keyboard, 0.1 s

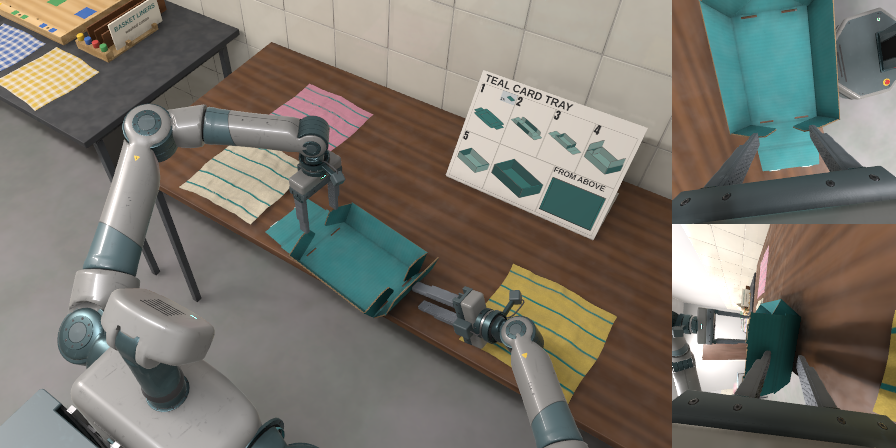R 152 1197 777, -68 37 63, 27 93 -26, 48. L -85 1158 997, 0 100 0, -68 0 -73, 92. Base. Camera 1257, -3 77 64, 100 4 0

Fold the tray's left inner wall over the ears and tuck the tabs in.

L> f2
